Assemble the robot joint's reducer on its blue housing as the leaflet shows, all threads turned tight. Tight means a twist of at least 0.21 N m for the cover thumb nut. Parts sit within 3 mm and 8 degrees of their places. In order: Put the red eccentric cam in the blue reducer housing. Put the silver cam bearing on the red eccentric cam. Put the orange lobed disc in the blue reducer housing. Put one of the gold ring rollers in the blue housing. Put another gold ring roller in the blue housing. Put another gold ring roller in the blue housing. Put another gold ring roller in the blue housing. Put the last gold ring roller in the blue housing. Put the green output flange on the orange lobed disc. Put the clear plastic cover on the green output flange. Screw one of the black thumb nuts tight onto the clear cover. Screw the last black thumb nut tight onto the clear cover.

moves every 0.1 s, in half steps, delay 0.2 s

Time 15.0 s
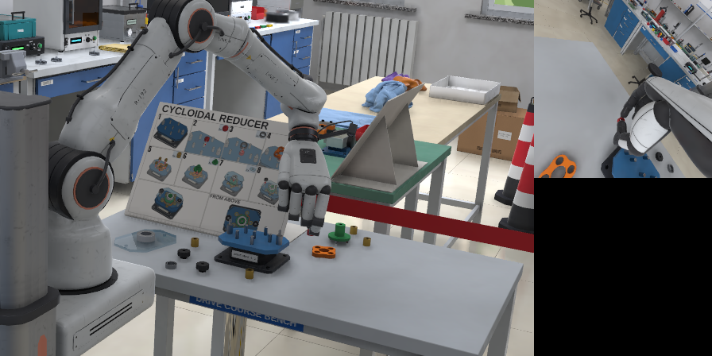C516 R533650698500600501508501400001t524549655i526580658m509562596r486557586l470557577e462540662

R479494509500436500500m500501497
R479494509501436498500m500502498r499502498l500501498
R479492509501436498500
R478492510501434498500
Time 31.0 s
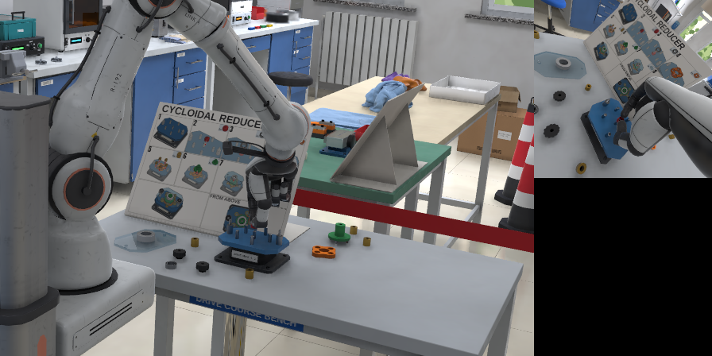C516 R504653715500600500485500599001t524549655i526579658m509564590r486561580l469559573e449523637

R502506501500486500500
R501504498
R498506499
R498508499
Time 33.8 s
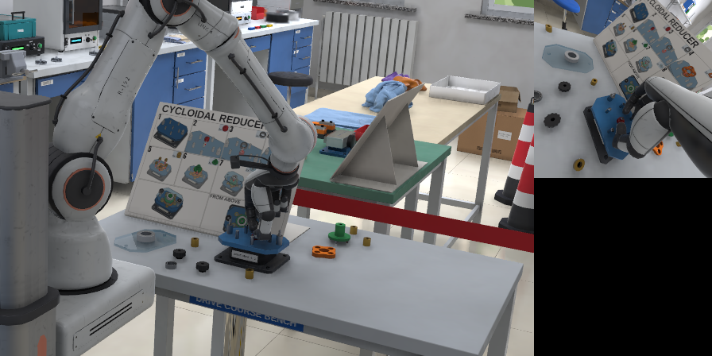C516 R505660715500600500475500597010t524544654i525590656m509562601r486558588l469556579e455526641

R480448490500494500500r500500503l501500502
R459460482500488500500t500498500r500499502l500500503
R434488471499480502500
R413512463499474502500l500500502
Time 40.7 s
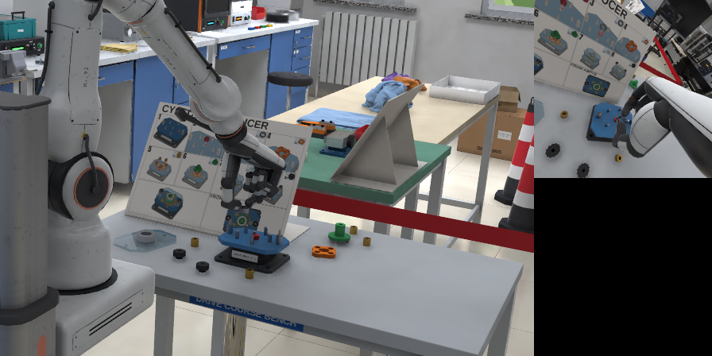C516 R498643711499600500570500571007t525545655i525583657m509564589r486561580l469559572e424516621

R523500507500528500500
R523510507500526500500t501508496
R521538506499520498500
R513556504499514498500
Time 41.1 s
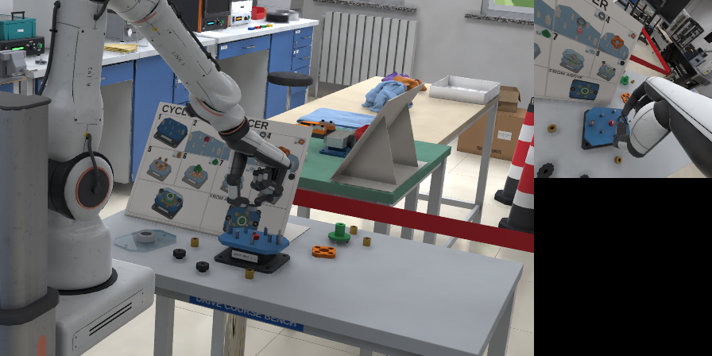C516 R502642713499600500582500557007t524545655i525583657m509564589r486561580l469559572e426517624

R506550502
R500530500501502498500
hold
R499500498t501507497
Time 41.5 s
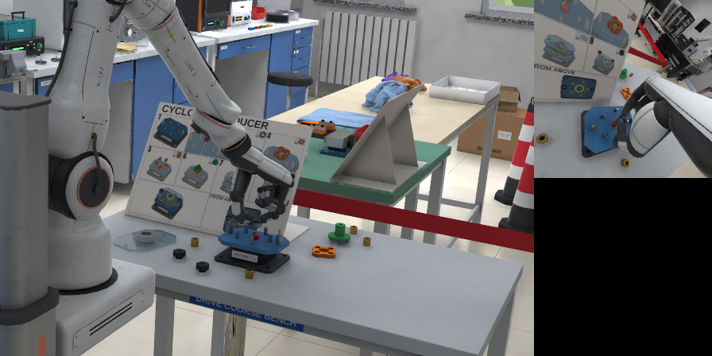C516 R505653714499600500587501550007t524545655i525584657m509564589r486561580l469559572e432518632

Rt501505498i501495497m500501500
Rt501504499i501496498m500500501
Rm500500502r500500501l501499501
Rm500499503r500499502l501499502
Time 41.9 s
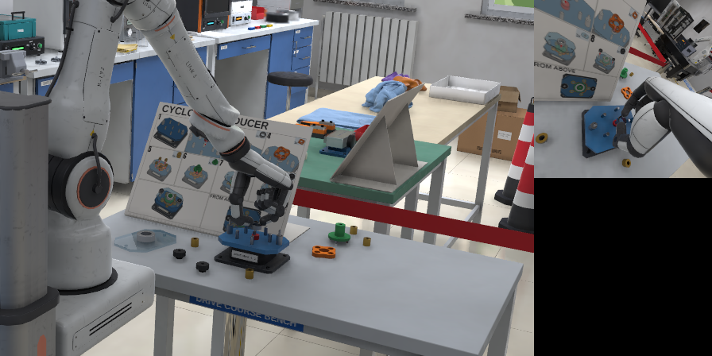C516 R505653714500600500587500549007t524545655i525583657m509564589r486561580l469559572e433518633

Rt500504498
hold
hold
R500502500
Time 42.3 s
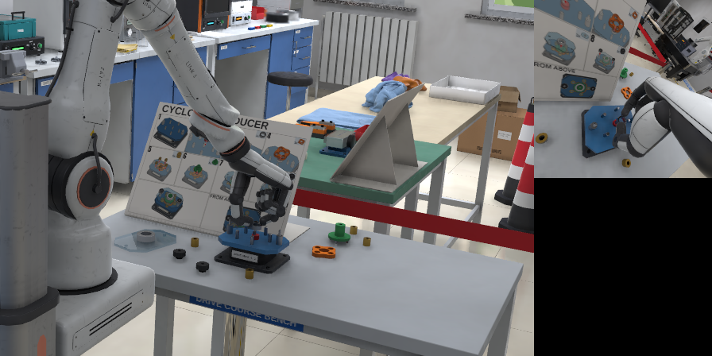C516 R505653714500600500587500549007t524545655i526583657m509563592r486560582l469558574e433518633

R499504502
hold
R500504500
R501506498
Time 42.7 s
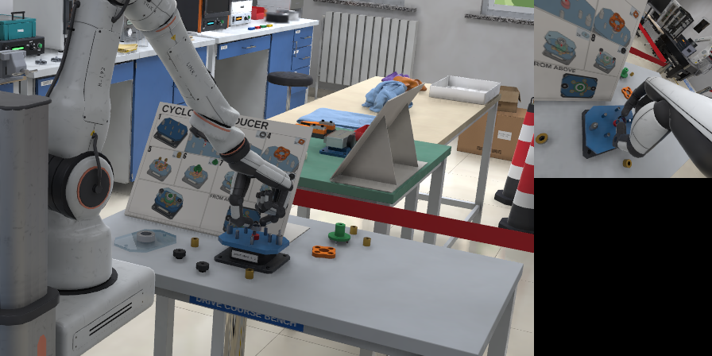C516 R505654714500600500587500549007t524545655i526583657m509563592r486560582l469558574e433519634

R501508498
hold
R499502498
R499502498
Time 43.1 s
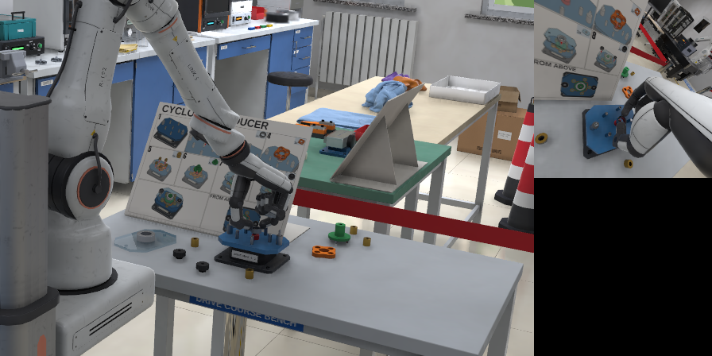C516 R505656714500600500587500549007t524545655i526583657m509563592r486560582l469558574e434519635

R500502500
hold
hold
hold
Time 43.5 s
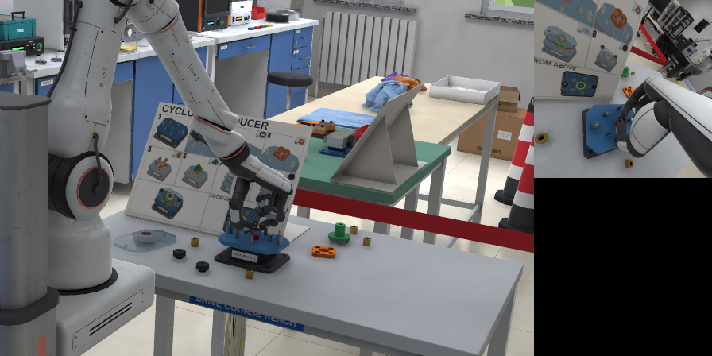C516 R505656714500600500587500549007t524545655i526583657m509563592r486560582l469558574e434519635

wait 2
R499500498
hold
R498506499
R498512499
R501514498
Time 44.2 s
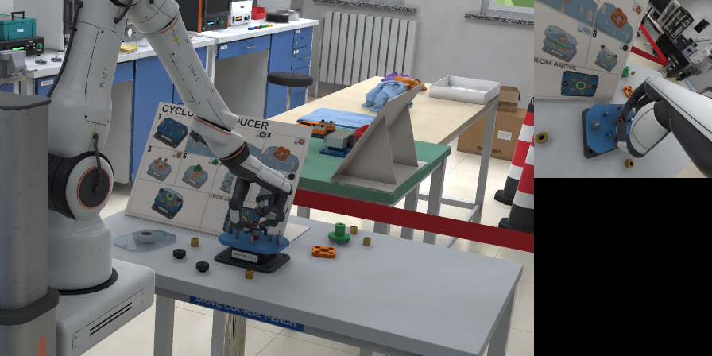C516 R505657714500600500587500549007t524545655i526583657m509563592r486560582l469558574e434519635

R501510498
R500506500
R498504499
hold
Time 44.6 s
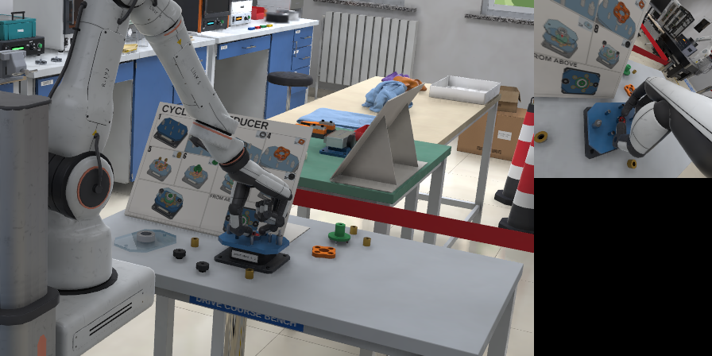C516 R505659714500600500587500549007t524545655i526583657m509563592r486560582l469558574e436520637

Rt501505498i501496498m500500499
Rt501506498i501495498r499501498l500501499
Rt501507497i501494497m500501498
Rt501508497l500501498
Ri501493497m500501498
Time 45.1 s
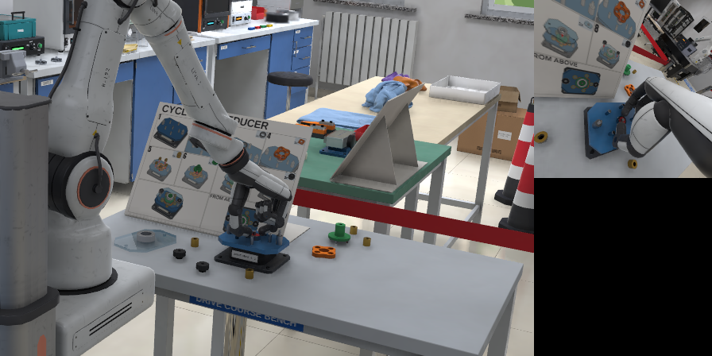C516 R504660714500600500587500549007t524545655i526583657m509563591r486560581l469559574e436520637

Rr500501499
hold
Rt501506498i501495498
R501500498t500502499i500498499r500499500
R501498498t500499500i500501500
Rt500498500i500502500
Rt500497500i500503500
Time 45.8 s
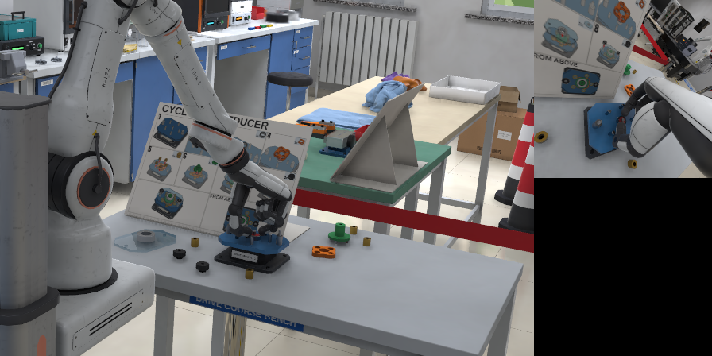C516 R505660714500600500587500549008t524544655i525583657m509564589r486561580l469560572e436520637

Rt500497500i500503500
Rt500496500i499507500m500499503r500500502l500499502
Rt500499500i499507500m500499508r500499502
Ri499507500m500499508r500498508l501497507
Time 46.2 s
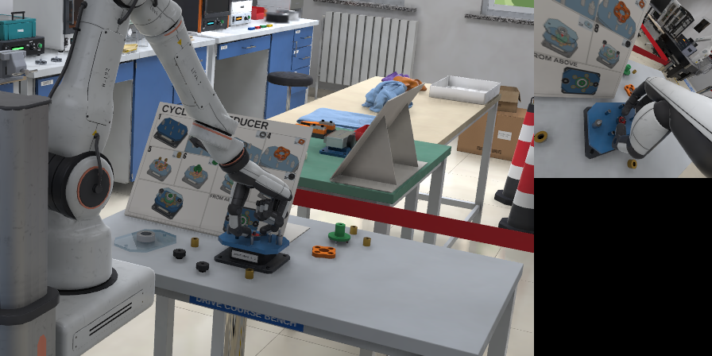C516 R505660714500600500587500549012t524542655i525586657m509564589r486560580l469559572e436520637

R498494499i499502500m500500509r500498506l501499504
R498468499t499495500i499505500m500499508l501498507
R501442498500498500500t498489503i498510503m500499507r500500503l501499506
R510440503500492500500t496489506i498511506r500500503
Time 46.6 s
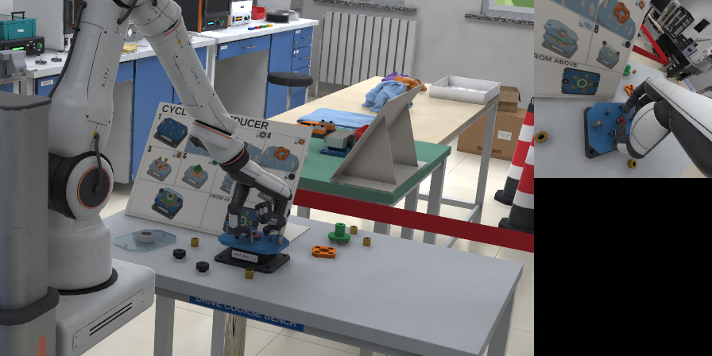C516 R504659714500600500587500549016t524541655i524594657m509563598r486558587l469557578e436520637

R519452507499486502500m500500502r500500503
R522458510499484502500r500500503l501500501
R522462510500482500500t499499501r500500503
R520482510500482500500
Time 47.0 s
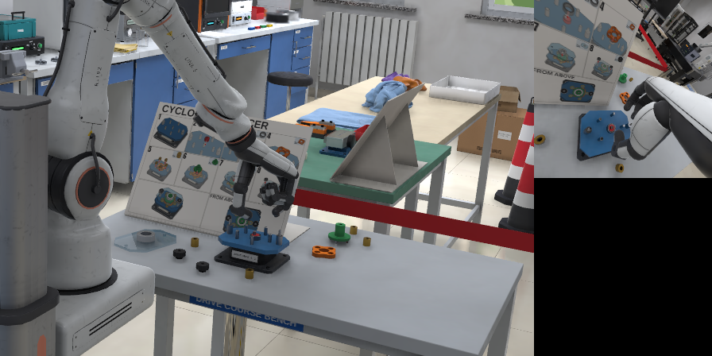C516 R507646715500600500583500555033t520529660i522605662m509562605r486558591l469556584e431518631

R522500510500482500500t501500500r500499502
R521512508499482502500t502500500
R523510509502484501500
R523510509502484501500
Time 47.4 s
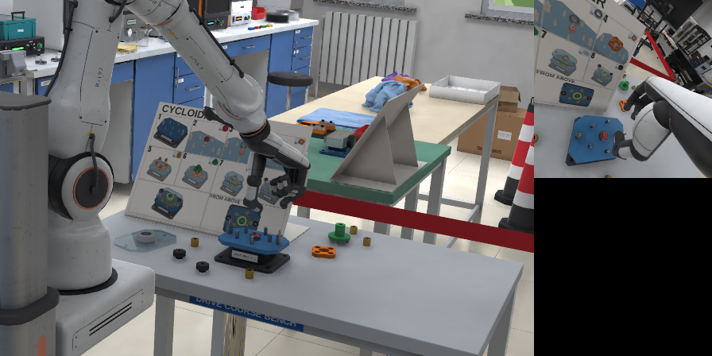C516 R512644718500600499575501566033t521529661i522605663m509562605r486557594l470556584e433518631

R523512509502482499500
R520512510502482499500
R523512509500482500500
R528512512502480501500
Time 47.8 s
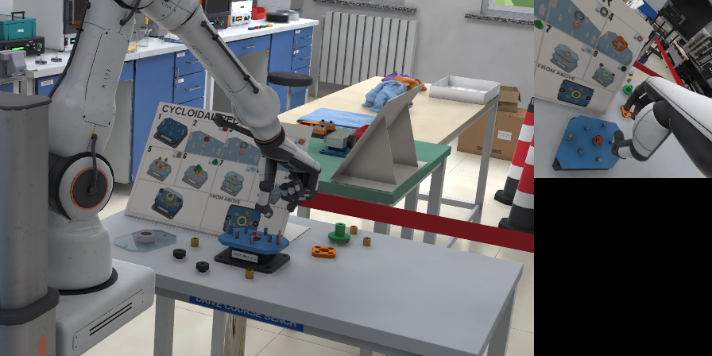C516 R517647720500600499566500575033t522529661i522605663m509562605r486557594l470556584e439520635

R529514515502478501500
R529514515502476499500
R532516513502476499500
R534516514502476501500
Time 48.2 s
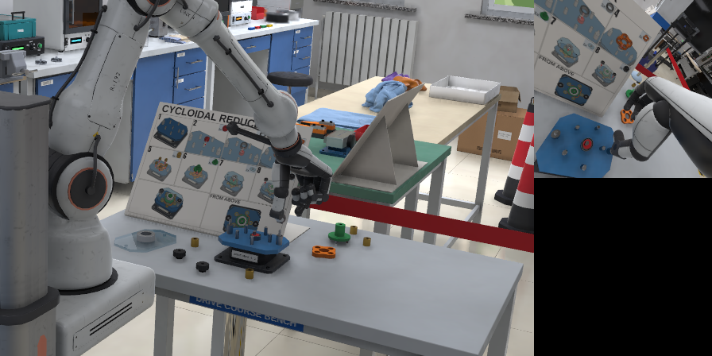C516 R524650723500600499553501585033t522529661i522605663m509562605r486557594l470556584e446523639

R546524521502466501500
R559534527502456499500
R559542525502458501500
R548544520502464501500
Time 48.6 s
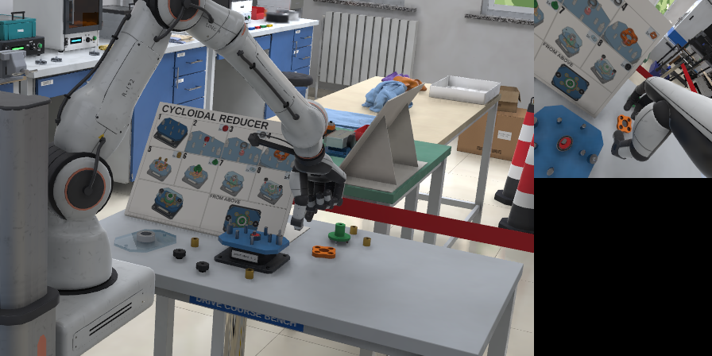C516 R531654727500600499535501594033t522529661i522605663m509562605r486557594l470556584e457529645

R528542510502478501500
R512536503502490499500
R502520499
R499506498502500499500
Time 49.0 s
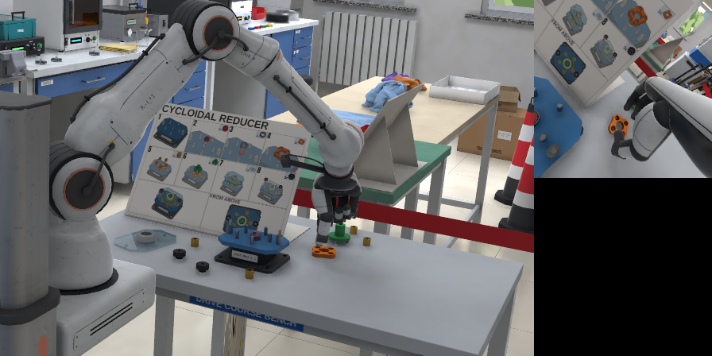C516 R542665731500600499509501600033t522529661i522605663m509562605r486557594l470556584e473541652

hold
R498498499
hold
hold
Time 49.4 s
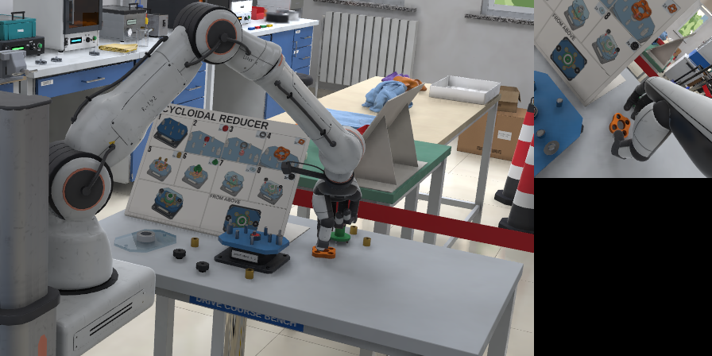C516 R542667731500600500508500600033t522529661i522605663m509562605r486557594l470556584e474543652

hold
R500512500
R502526499
R501528498
R499518498
R498508499
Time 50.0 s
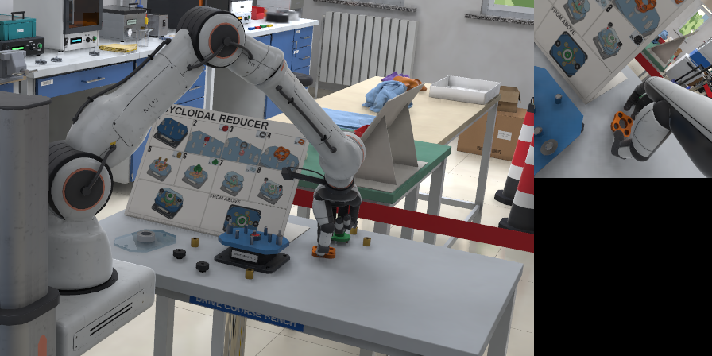C516 R543671732500600500508500600033t522529661i522605663m509562605r486557594l470556584e475544653

hold
Ri500499500
R499506498t500499501
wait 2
R497502497500502500500t501505494i501495494
R494500498500504500500
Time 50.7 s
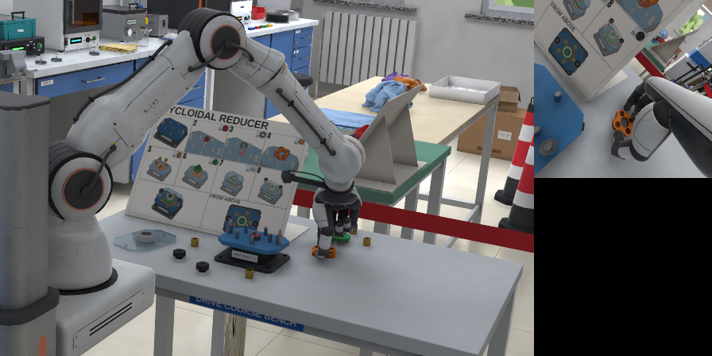C516 R543672732500600500508500600033t522529661i522605662m509562605r486557594l470556584e476545653

hold
R496494499t500499503i500500501
R499496498t500500504i500499502m500500497r500501497l500500498
Rt501503499i501496498m500500496r500500496l500500497
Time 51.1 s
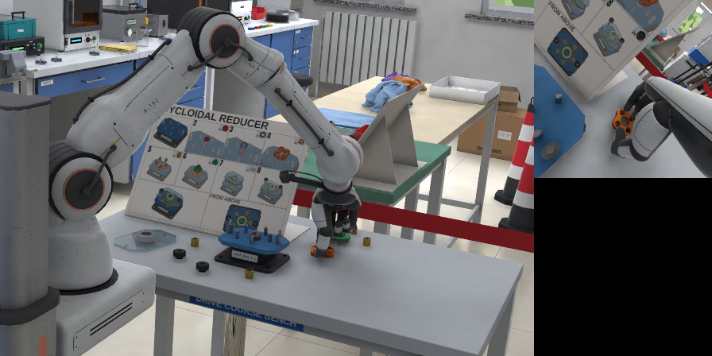C516 R542672732500600500510500599026t523533655i523600656m509562605r486557594l470556584e476545653

Ri501496497m500500495r500500496l500500496
Rm500500496r500501496l501501497
Rt500503497i500497499m500500497
Rt500504498m500500497r500501497l500501498
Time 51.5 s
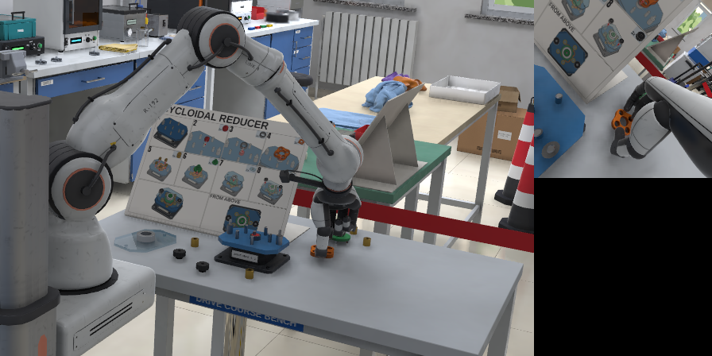C516 R542672731500600500510500599026t524533656i524599656m509562601r486557590l470556581e476545653

R498492499t500505498i501496499m500500497r499501497l500501498
R498470499t501507499i501493499m500500497r499501497l500501497
R496442499500502500500i501493498m500501497r500501497
R491418495t501508498i501492497m500501497r500501497l500500498
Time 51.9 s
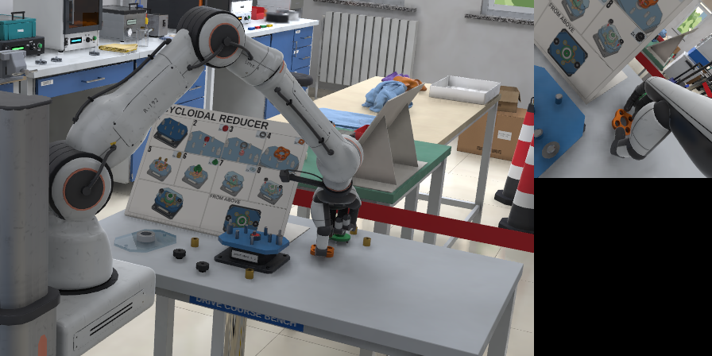C516 R542671731500600500510500599026t523533655i524599656m509562597r486558586l469557578e475544653

R484408491500502500500t500509498i501491497m500501497r500501497l500500498
R470408487500506500500
R455416483498510501500t501510497i502490496m500500497r500501498l501501498
R436436476498514501500i502489496r500502498l501501498
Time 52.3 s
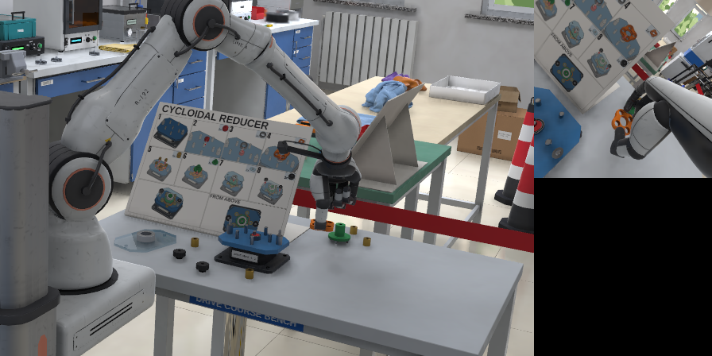C516 R540653730501600501512499599026t523534655i523599657m509563593r486559583l469558575e468537649

R420456469499518502500
R410482464499518502500
R409500462498518501500m500501499r499500499
R410516464498520501500
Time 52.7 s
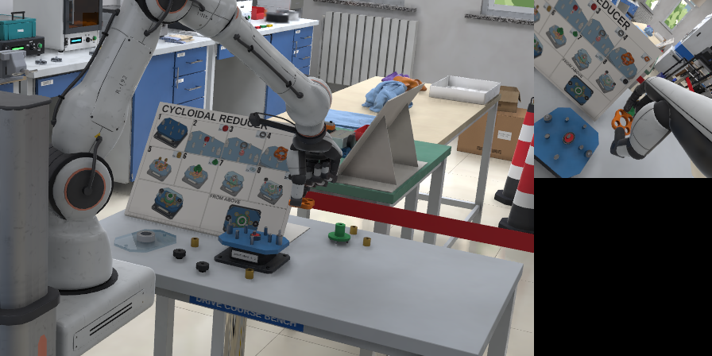C516 R526641725501600501524499597026t524533656i524598657m509563590r486561581l469559573e452525640

R416524466498518501500
R431536472498514501500
R452544480499510502500
R476542489
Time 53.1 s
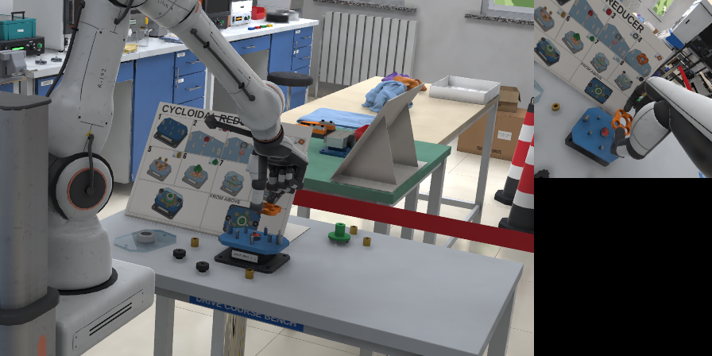C516 R509644718501600500537499593026t524533656i524598657m509564590r485561580l469559573e437519631

R491534495
R498518499498500499500
hold
R499498498500500500500
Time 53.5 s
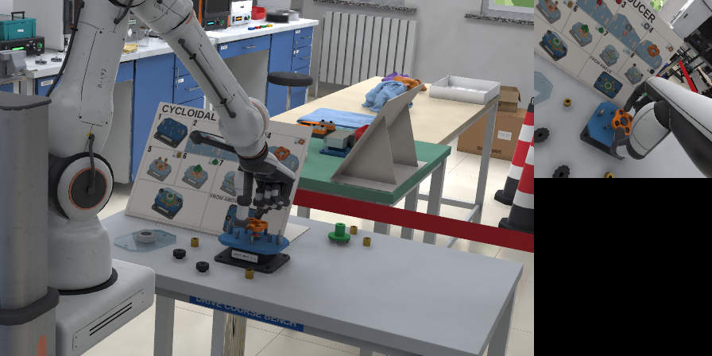C516 R502653715500600500541500591026t524533656i524598657m509564590r485561580l469559573e437519632

hold
R501498498
hold
hold
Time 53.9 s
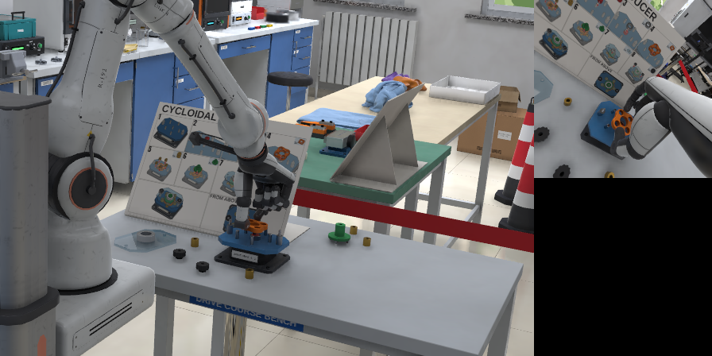C516 R502653715500600500541500591026t524533656i524598657m509564590r485561580l469559573e437519632

hold
R501498496501498496500
R504498495502498494500
R504500495502498494500
R503500497
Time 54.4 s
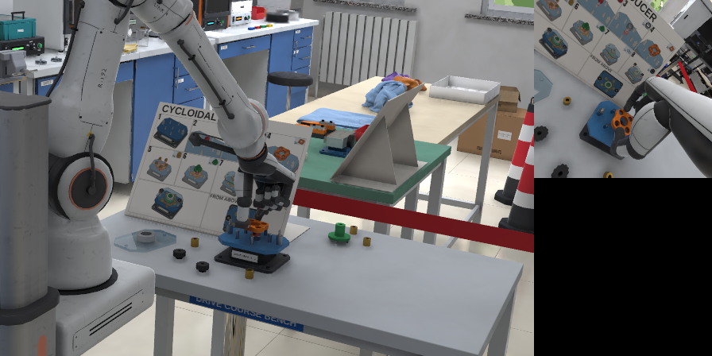C516 R502653715501600500541500591026t524533656i524598657m509564590r485561580l469559573e437519632

hold
hold
hold
hold
hold
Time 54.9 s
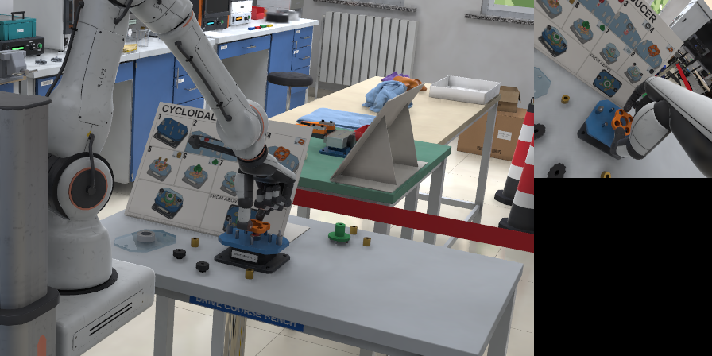C516 R503653714504600501540498592026t524533656i524598657m509564590r485561580l469559573e437519632

R499500498499500498500
R499502498
R500506500t500510497i502489495m500500499r500501499l500501499
R500512500
hold
R499504498
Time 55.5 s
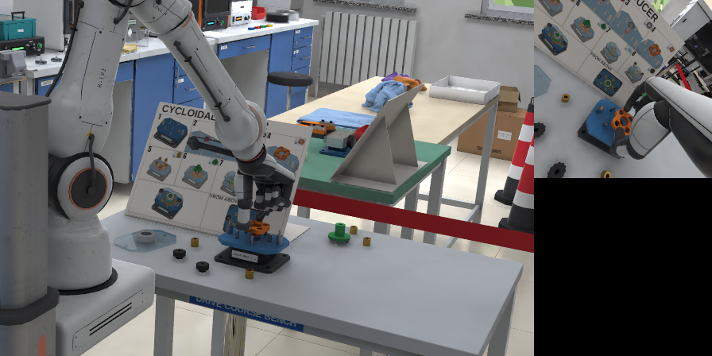C516 R503654714505600500540498592026t524533656i524598657m509564589r485561580l469559573e437519632

R501502498
R501504498
hold
hold
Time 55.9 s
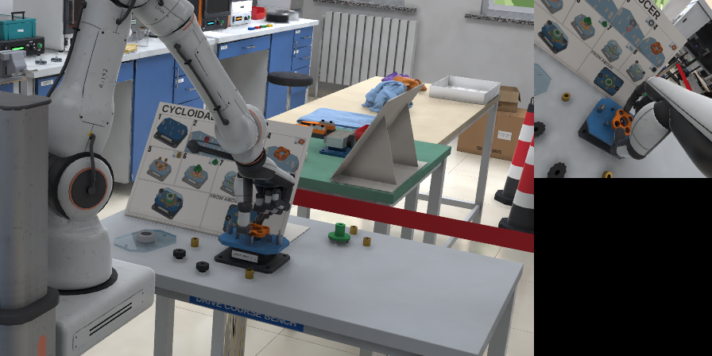C516 R503656714505600500540498592027t523533656i524598656m509564589r486561579l468560572e438519633

R498498499
hold
hold
hold
R500498500498502501500
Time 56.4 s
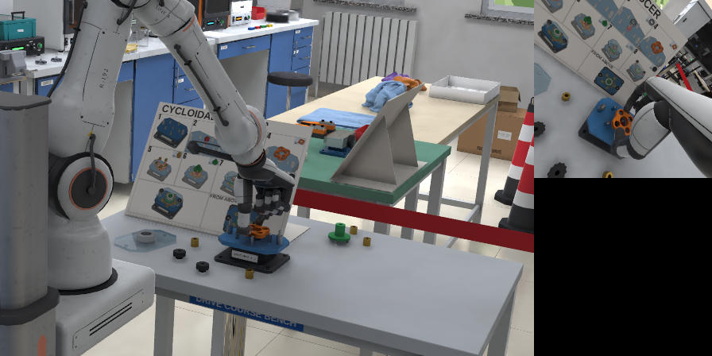C516 R503656714505600500540498592027t523533656i524598656m509564589r486561579l468560572e438519633

R500500500
R500506500498502501500
R499512498
R498512499
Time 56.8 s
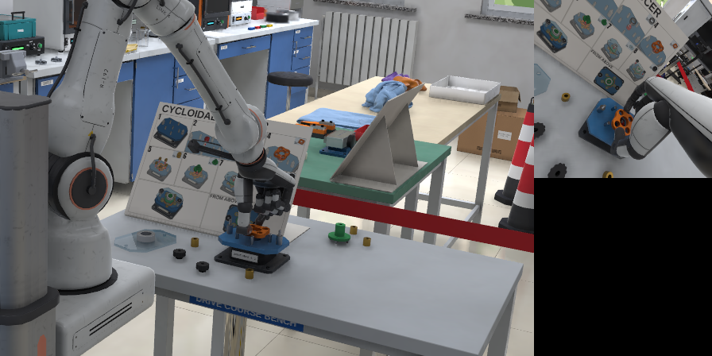C516 R503657715504600499541500591027t523533656i524598656m509564589r486561579l468560572e438519633

R498512499
R500508500
R501504498
hold
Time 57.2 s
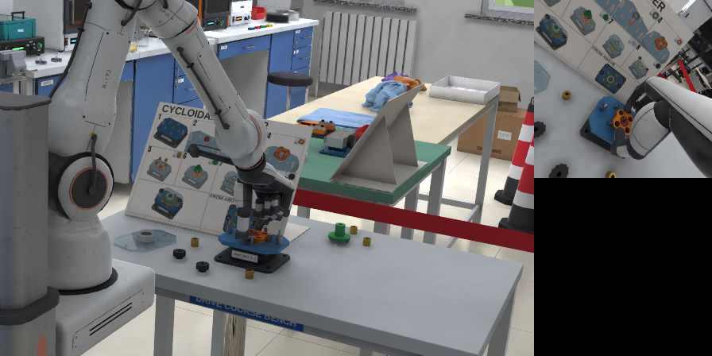C516 R503660715503600498541501591027t523533656i524598656m509564589r486561579l468560572e440520635

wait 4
R499500498t500505499i501494498
R499498498t500499500i500499500
Ri500501500
Rt500498500i500502500
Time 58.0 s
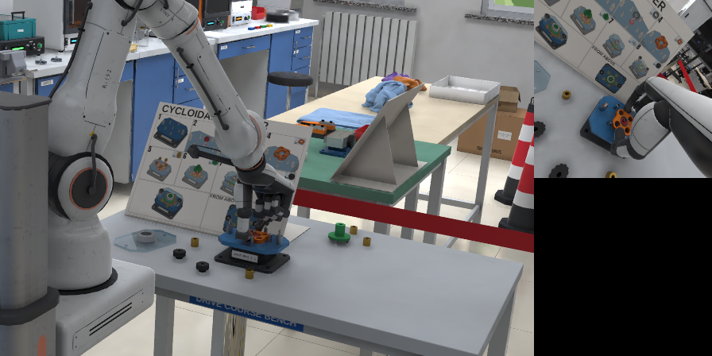C516 R503660714504600498541500591027t523533656i524598656m509564589r486561579l468560572e440520635

Rt500497500i500503501
hold
R500498500
hold
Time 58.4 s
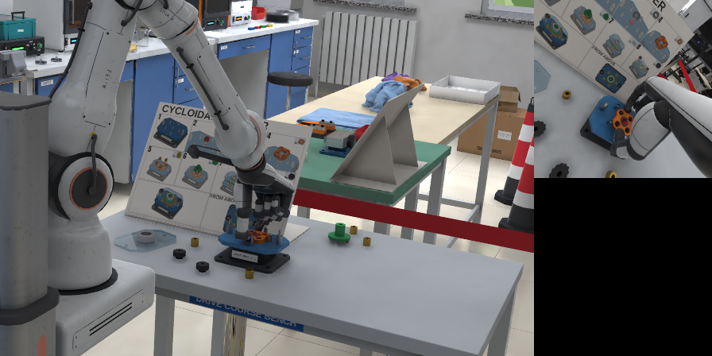C516 R503660714504600498541500591030t523530656i524600657m509564589r486561579l468560572e440520635

R500494500
R498476499
R494458500502498501500
R474460509502492501500t500501500m500498506r500497504l501498504
R453478520499486502500m500497510r500498504l500499505
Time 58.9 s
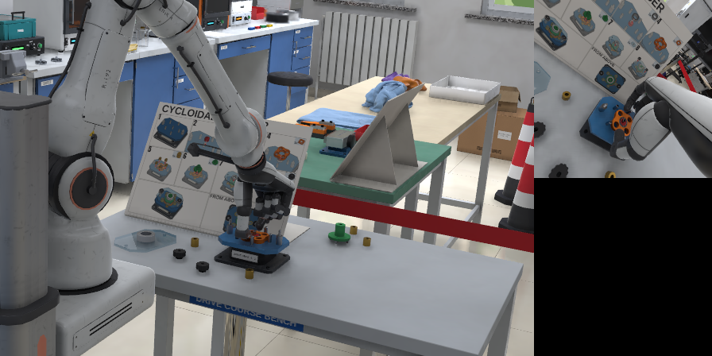C516 R503659715503600498541500591031t523529656i524601657m509564589r486561579l468560572e439520634

R432502533499478502500i499501500m500498512r500497509l500498505
R419522537501472502500t500501500m500500509r500500506l502497505
R414532540501472504500m500501506r500499504l502497505
R416536540501474504500m500500504r500500503l500500504
